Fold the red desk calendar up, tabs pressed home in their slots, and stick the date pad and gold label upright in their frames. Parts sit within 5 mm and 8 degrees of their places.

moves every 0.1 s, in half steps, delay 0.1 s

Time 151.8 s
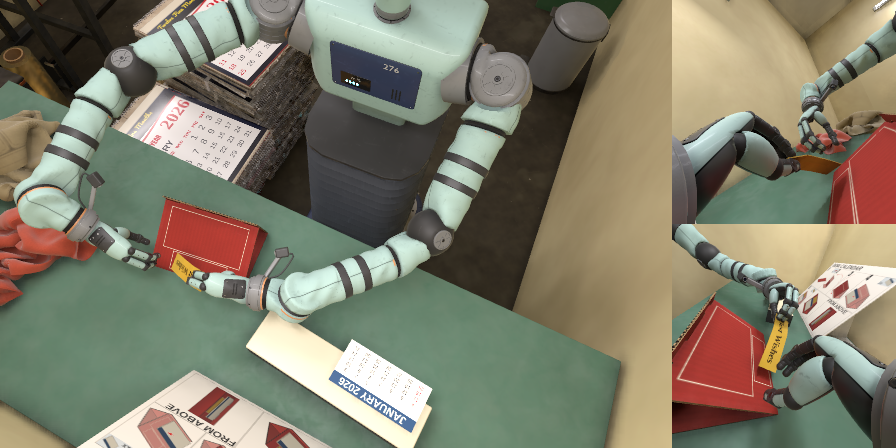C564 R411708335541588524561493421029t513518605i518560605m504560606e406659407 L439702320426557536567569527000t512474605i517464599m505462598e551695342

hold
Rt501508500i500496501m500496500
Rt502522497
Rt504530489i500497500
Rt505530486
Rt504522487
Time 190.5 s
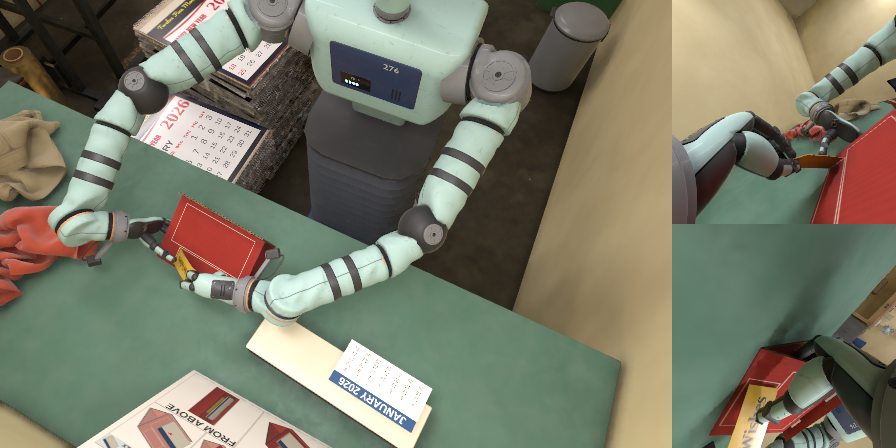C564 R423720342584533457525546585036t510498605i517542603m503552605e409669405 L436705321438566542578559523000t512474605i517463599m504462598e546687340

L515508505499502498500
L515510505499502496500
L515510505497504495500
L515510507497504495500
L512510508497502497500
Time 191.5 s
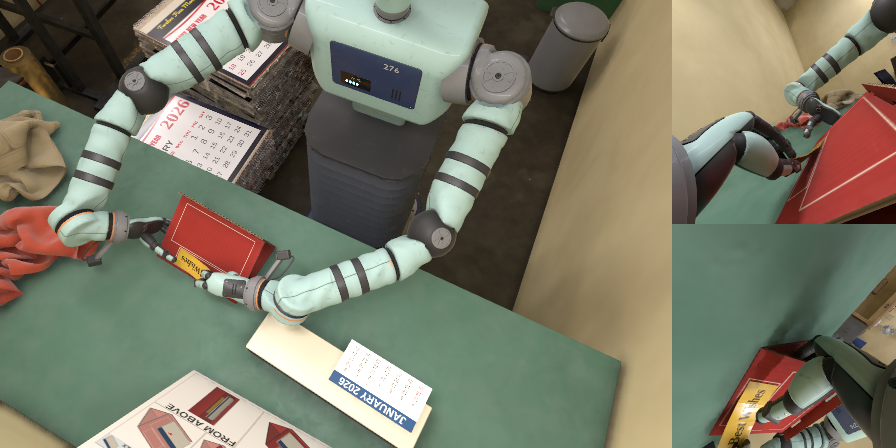C564 R423720342584533457525546585036t510498605i517542603m503552605e410669405 L441713324444572542582554518000t512474605i517463599m504462598e550689339

R504496501
hold
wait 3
R505496504
R507496504
hold
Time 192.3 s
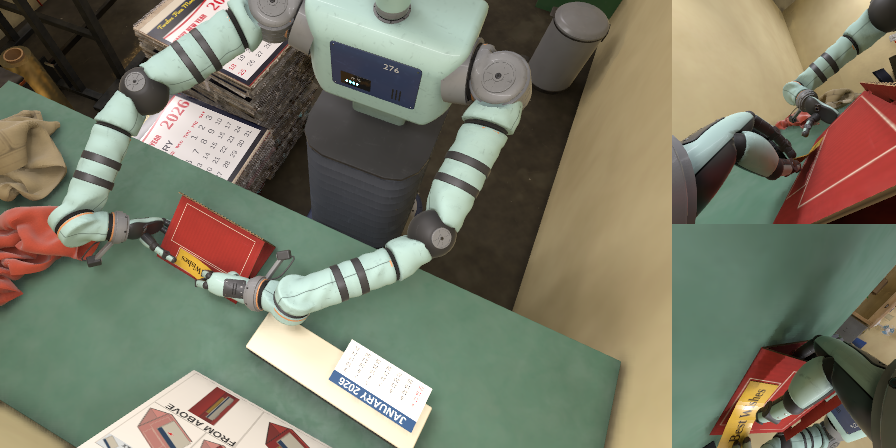C564 R423720342584533457525546585036t510498605i517542603m503552605e410669405 L441713324444572542582554517000t512474605i517463599m504462598e550689339

hold
R503496503
hold
Rt502511500
Rt504524500
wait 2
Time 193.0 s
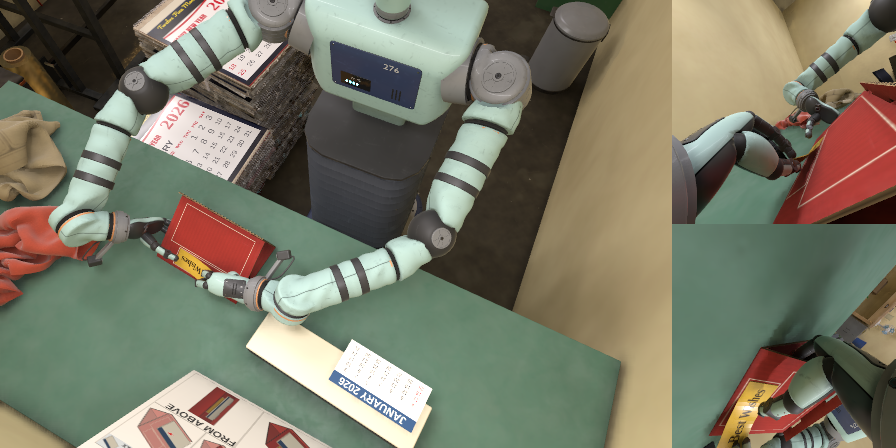C564 R423720342584533457525546585026t512509605i517542603m503552605e410669405 L441713324444572542582554517000t512474605i517463599m504462598e550689339

hold
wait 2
Rt500502499
Rt500503499
Rt500503498
Rt500502499
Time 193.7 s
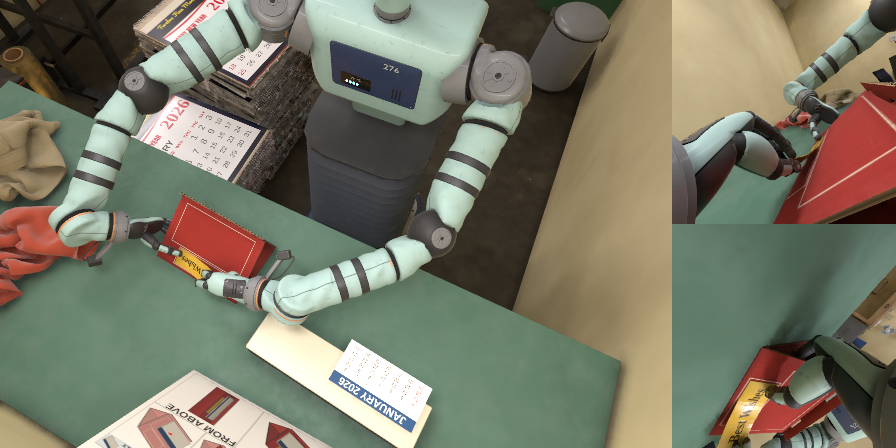C564 R423720342584533457525546585012t513523604i517542603m503552605e410669405 L441713324444572542582554517000t512474605i517464599m504462598e550689339

hold
Rt500500501
Rt501502501i500494496m501492499
Rt501511501
Rt500509502i500495496
Rt500510500i499494495
Rt502517497m499497498
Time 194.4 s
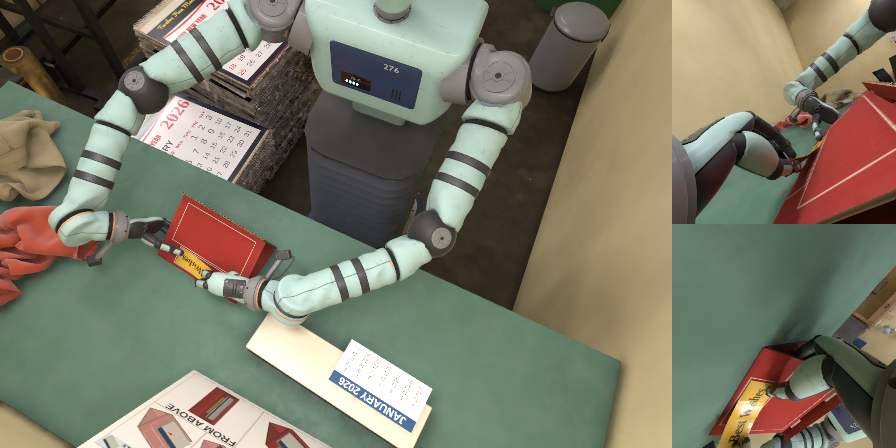C564 R423720342584533457525547585005t512525607i518539601m504545605e410669405 L441713324444572542582554517000t512475605i517464599m504462598e550689339

Rt503520494m499496497
Rt503515494m500494496
Rt503509495m501492495
Rt503505496m501491495 Lm500501499
Rt504509494m501490495 Li500500499
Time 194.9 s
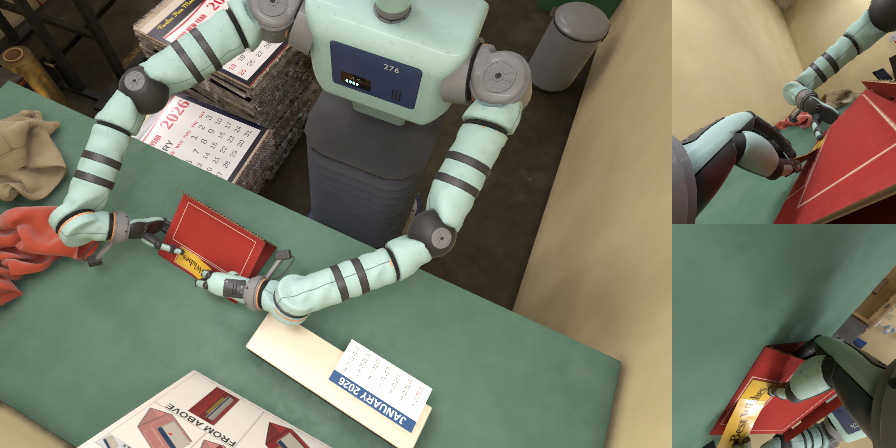C564 R423720342584533457525547585003t511525605i517538599m503543603e410669405 L441713324444572542582554517000t512475605i517464599m504462598e550689339

Rt504514493
Rt505520492m501494498
Rt505521493m501497500 Li500501499
Rm501499501 Li500494503m499494504
Rm500501501 Li500495502
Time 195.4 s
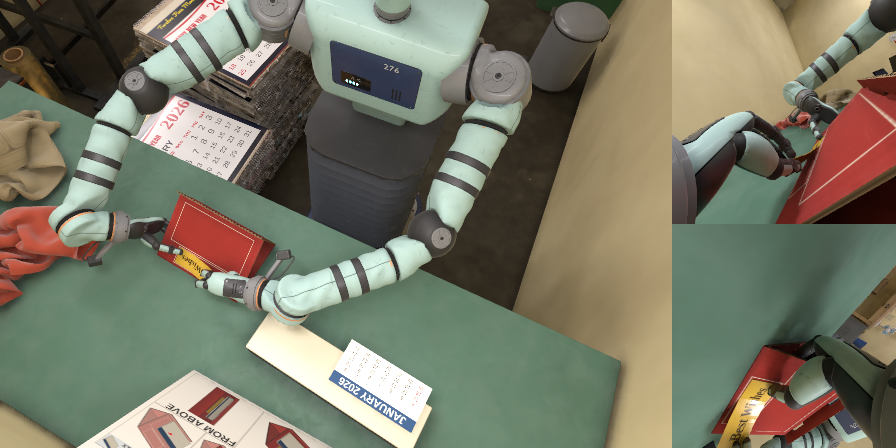C564 R423720342584533457525547585002t512526603i517538599m505542604e410669405 L441713324444572542582554517000t512475605i517463598m503462597e550689339

Rt505518494i500493496m498501500 Li500495502m499494504
Rt505516494m498500498 Li500496501m499495502
Rt505515495m498499497 Li500494502m500495501
Rt506515495m499497496 Li500494502m500495501
Rm500496497 Li500493502m501495501
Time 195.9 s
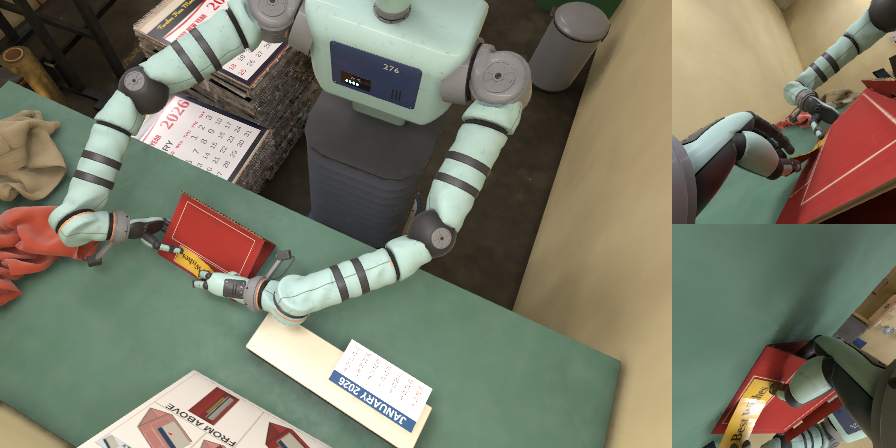C564 R423720342584533457525547585002t511528603i515540600m502546604e410669405 L441713324444572542582554517008t512474605i517454602m502453602e550689339

Ri501491495m501494498 Lt500501500i500493502m501494502
Rm502493499 Li500493502m501494502
Rm502492499 Li500493501m501494501
Rm502492498 Li500494501m500495501
Rm501492497 Li500494500m500495500
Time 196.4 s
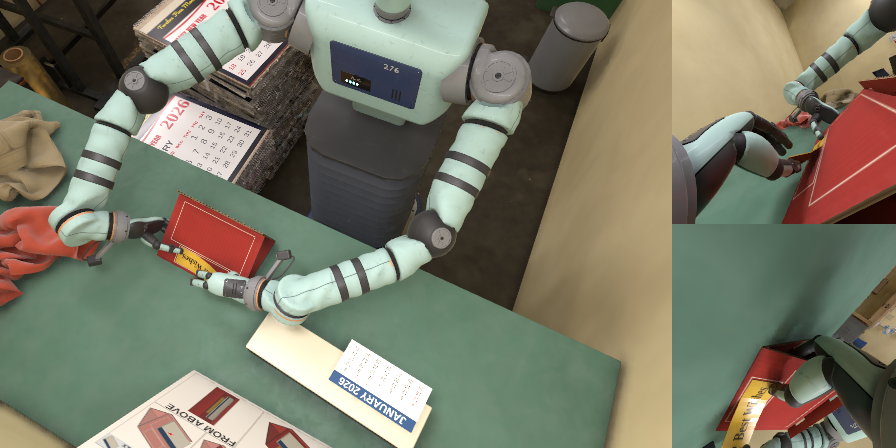C564 R423720342584533457525547585001t512527603i519538599m504544605e409669405 L441713324444572542582554517018t512475605i517444605m504444604e550689339

Rm500493496 Li500494500m500495500
Rm499494495 Li500494500m500495500
Rm498496495 Lm500494501
Rt505515495m498497496
Rm499496496 L506496502
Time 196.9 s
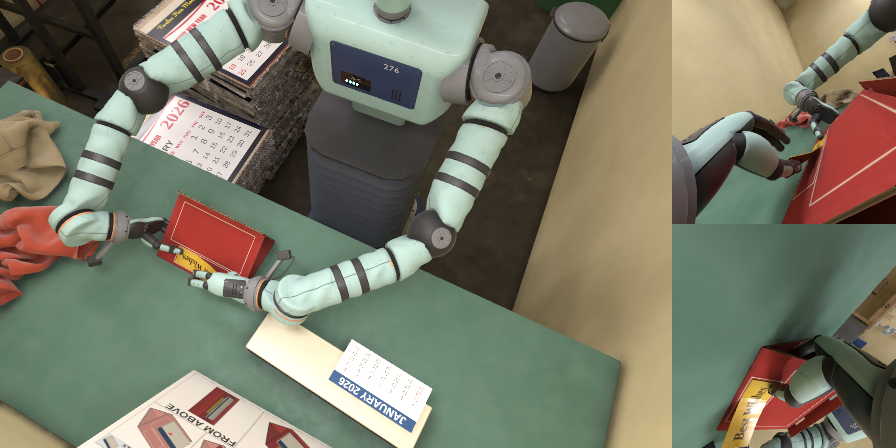C564 R423720342584533457525547585001t512527603i519538599m504544604e410669405 L441713324444572542582554517027t512475605i517436605m503436605e550689339

Rt506515495 L508500502
Rm501495497 L510500501
Rt506514495m501494498 L511498499
Rm502493498 L511498497
Rm502492499 L511498497
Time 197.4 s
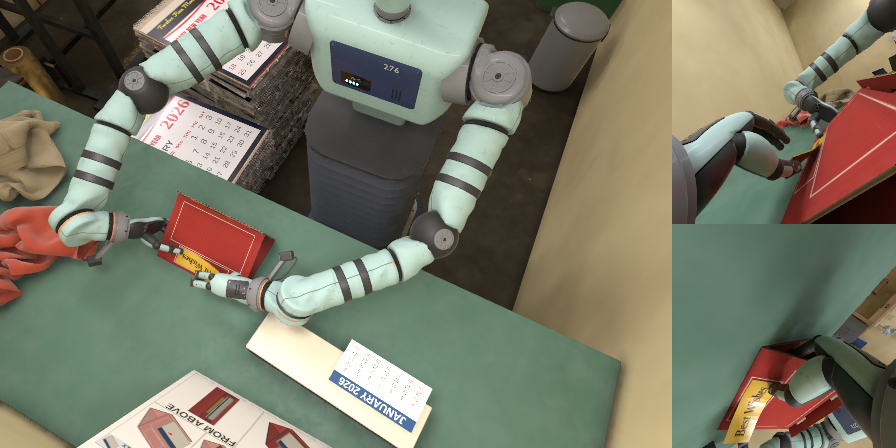C564 R423720342584533457525547585002t512527603i519538599m503544604e409669405 L443714324444572542582554517028t512475605i517435605m503435605e552690339

L509496498
hold
Ri498493495m498494496
Rm498496495 L503496503
Rt506514496m498498497
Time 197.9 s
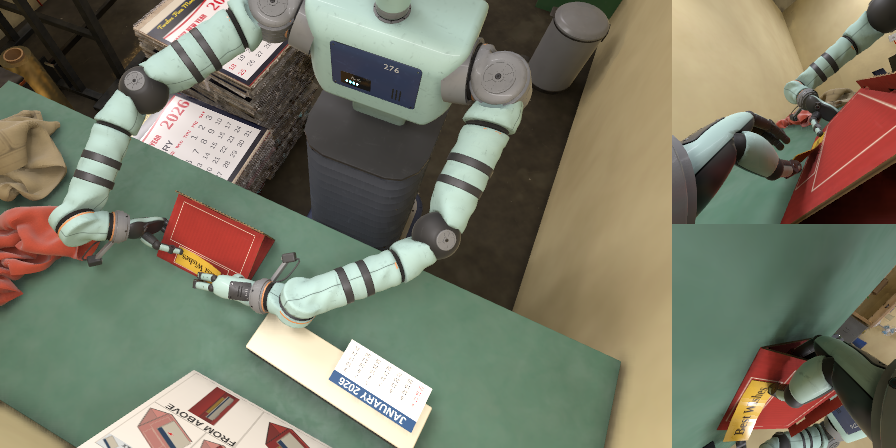C564 R423720342584533457525547585001t512526603i517538599m504543605e410669405 L444714323444572542582554517028t512475605i517435605m503435605e553690339

Ri500494497m498499497
Rm499499497
Ri501494496 L506496502
Rm502497498 L511498499
Rm502495500 L515500498
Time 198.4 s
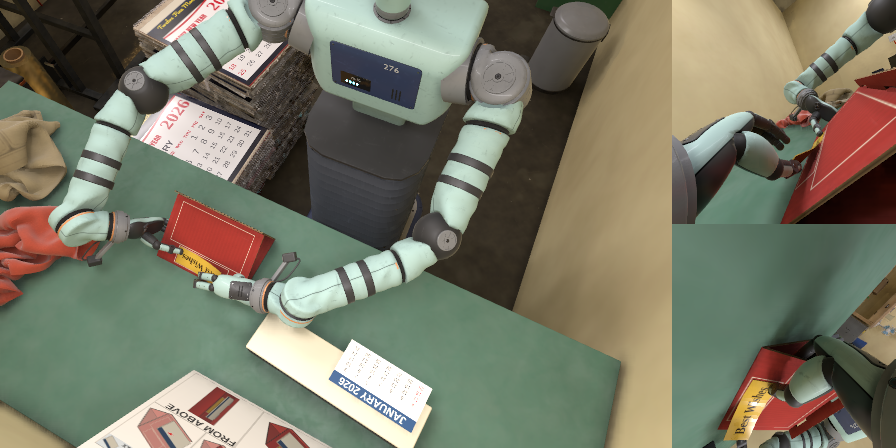C564 R423720342584533457525547585003t512527604i515539599m502545602e409669405 L444714323444572542582554517028t512475605i517435605m503435605e553690338

Rm502494500 L518498497
Ri501493496m502493501 L518496495
L521496492
Rt506513496i500492496m501494498 L514486488495500494500
Ri498492495m499495495 L501468484487498488500
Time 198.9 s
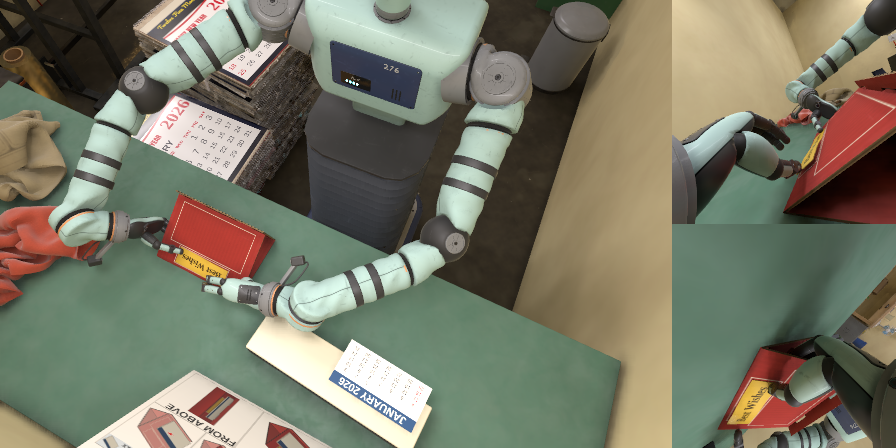C564 R423720342584533457525547585001t512527604i519539599m505543606e409669405 L448714321445572541583553517028t512475605i517435605m503435605e557691337

Rm498499497 L485466487481498482500
Rm498502498 L475476499478498477500
Rm498501498 L469486512478496475500
Rt506512496i500493496m498500497 L466492517478496477500e454436499
Rm499497496 L465496519476498476500
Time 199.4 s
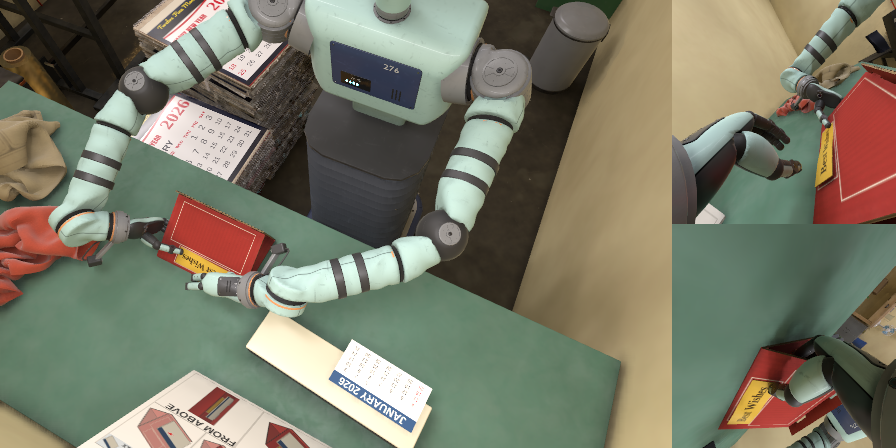C564 R423720342584533457525547585003t512527604i517539599m503546604e409669405 L442709320460588526592539511028t512475605i517435605m503435605e552676333

Rm501495497 L465498521476498476500
Rm502493499 L465504525477496478500
Rm502491500 L466510529481496482500
Rm502491500 L468510530482498482500
Rm502492499 L473510527486498485500
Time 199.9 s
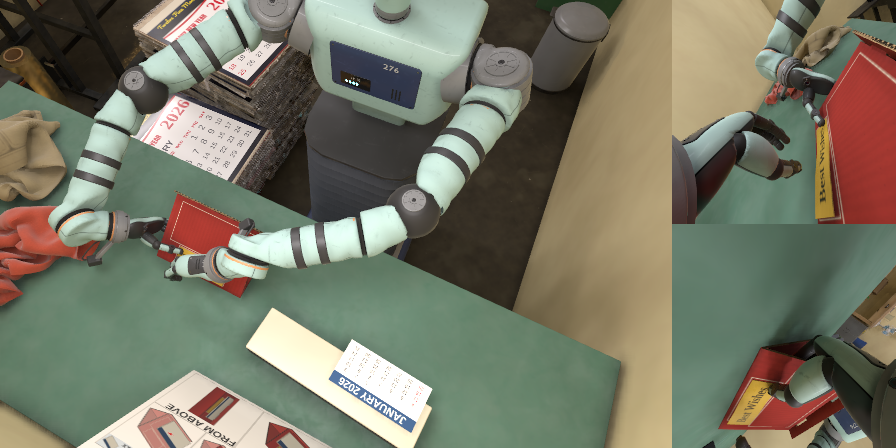C564 R423720342584533457525547585002t512526604i515539599m503543604e409669405 L432712325479597506598521507028t512475605i517435605m503435605e537663338

Rt506514496i501493496 L483508520488498490500
Rm500496496 L495502511
Rm498501498
Rt506513496i499493495m498505499
Rt506512496m497505499
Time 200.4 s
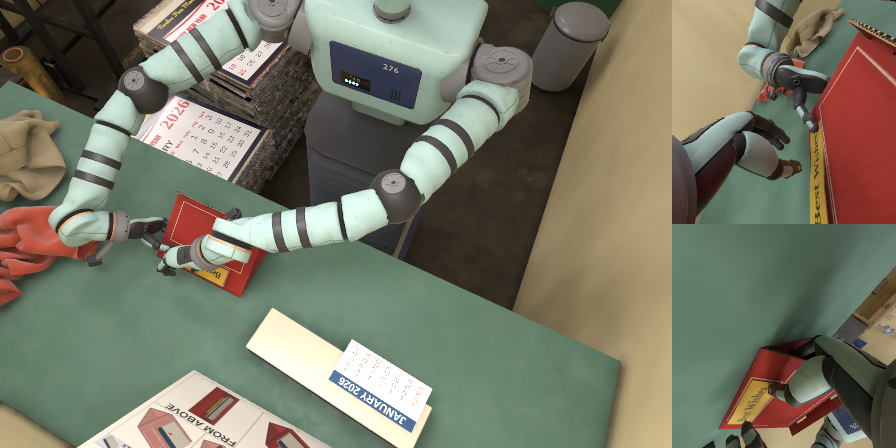C564 R423720342584533457525547585002t512527604i518538599m504544605e409669405 L429714328485599500599515507028t512475605i517435605m503435605e529661343

Rm497503498
Rt506511497m498499497
Rm501497499 L508502509500498500500
Rm503493500 L512512514
Rm503491500 L511514514500498500500
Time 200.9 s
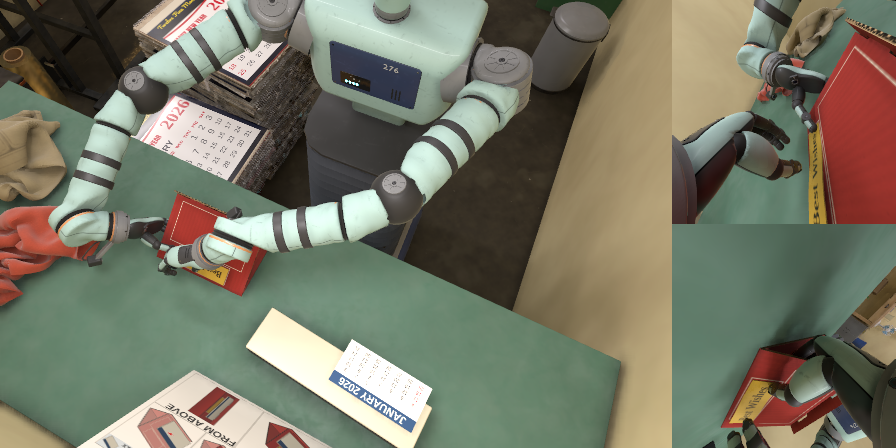C564 R423720342584533457525547585003t512527604i516539599m503546604e409669405 L429715329485599500599515508028t512475605i517435605m503435605e530661342

Rm502491500 L509510511
Rm501491498 L508506509
Rt506512496m499492497 L505504504
Rm498494495 L503508503
Rm498499497 L503510503
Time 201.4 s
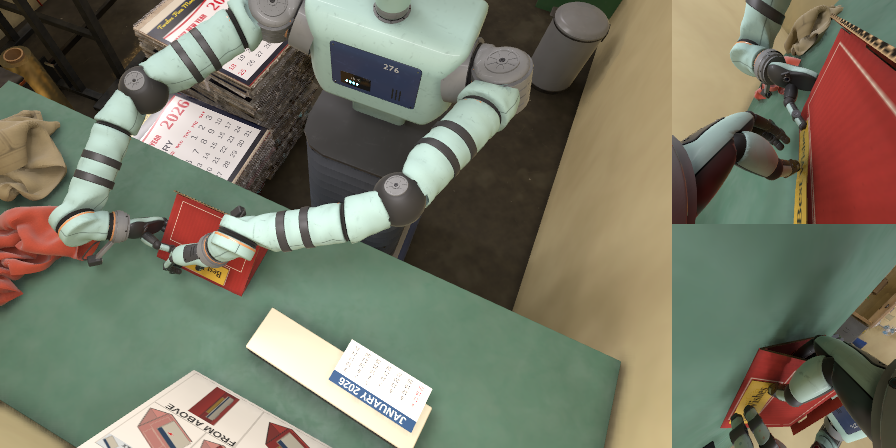C564 R423720342584533457525547585002t512526604i516539599m505543606e409669405 L430718330485599500598515508025t511473605i517435605m503435605e531661342

Rm498502498 L505510504
Rm498503498 L505510504
Rt506511497m499502497
Rm501498497 L503508503
Rm503495498
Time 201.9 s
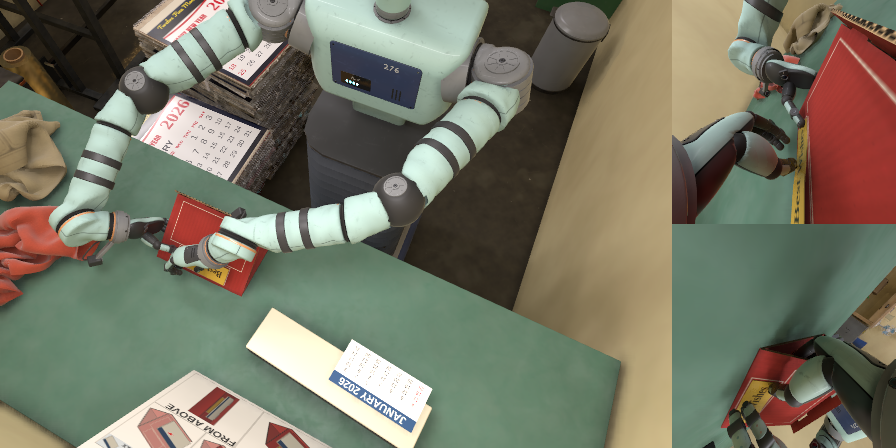C564 R423720342584533457525547585003t512527604i516539599m502547603e410669405 L430719330485599499598515508022t510469604i517435605m503435605e530662342

Rm502491499
Rm502491500 L505506506
Rt505511497i500491495m501491500
Rm500491499 Lt503506502
Rm499492496
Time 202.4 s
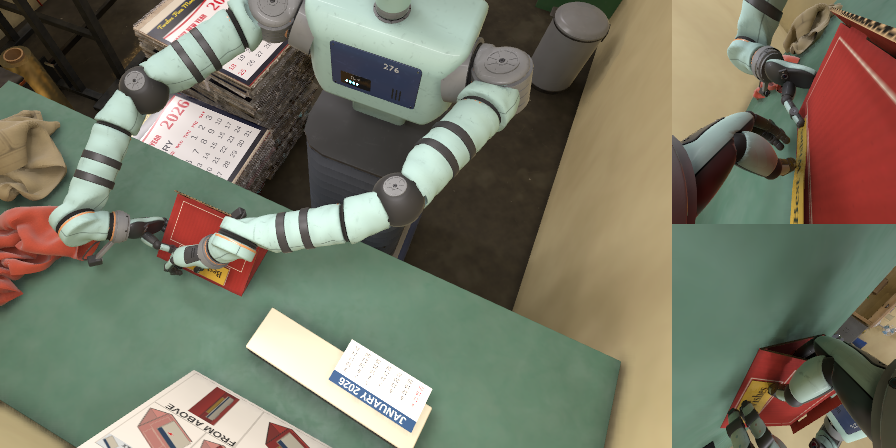C564 R423720342584533457525547585002t512527604i517539599m506543606e410669405 L430719330485599499598515508021t509469603i517435605m503435605e530662342

Rm498495495
Rm498501498
Rm497504498
Rm498504498
Rt505510497
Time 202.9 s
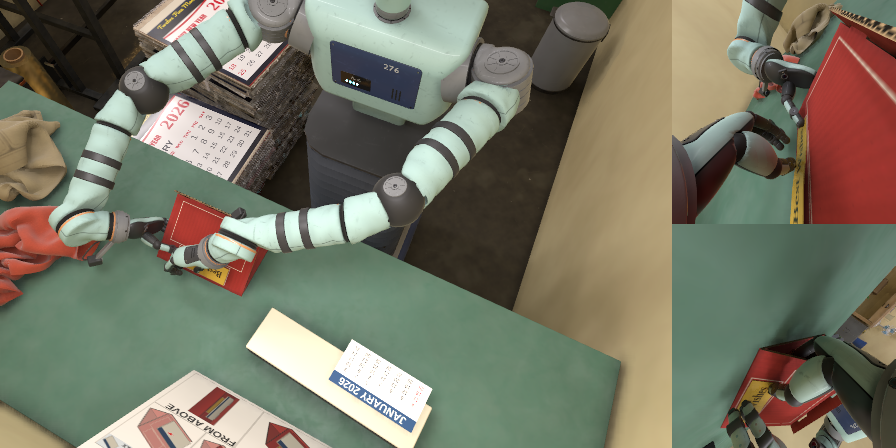C564 R423720342584533457525547585003t512527604i517539599m502546605e410669405 L430719330485599499598515508021t509468603i517435605m503435605e530662342

Rm502498497 Lt504502501i500501500m500503500
Rm503493497 L503496503t504499501i500504500m500505500e497496503
Rm503490498 L503484503m500505500
Rm502491500 L502474499i500504500m500505500
Rt506511497i499492494m500491499 L504472495t501497500i500504500m500505499
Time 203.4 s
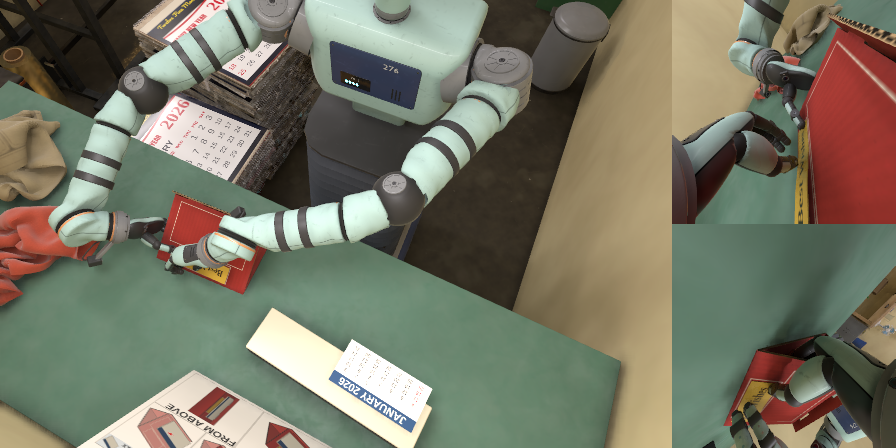C564 R423720342584533457525547585002t512526604i517538599m505544603e409669405 L430717330485599500599515508016t512468604i517439605m503440605e530661342

Rm499492500 L512480493501500496500t500497500i500504500m500505500
Rm498494499 L521488494502498494500t500497500i500504500m500505500
Ri499493495m499497497 L524496497502498492500t500497500i500504500m500505500
Rm498503498 L524498497502498492500i500504500m500505500
Rm497508499 L518500501i500504500m500505500
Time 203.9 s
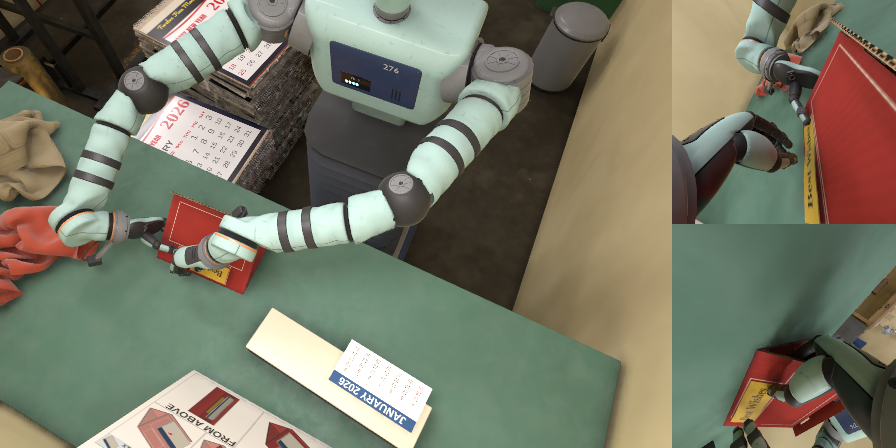C564 R423720342584533457525547585002t512525604i517537598m503542605e409669405 L434715328490599501599510510005t513464604i517445605m503447605e532658340

Rm498508499 L513504506501500498500i500504500m500505500
Rt506511497m500505498 L510506507i500504500m500505500
Rt506510497m502499499 L508508509i500504500m500505500
Rm502495500 L506506506i500504500m500505500
L506502506i500504500m500504500
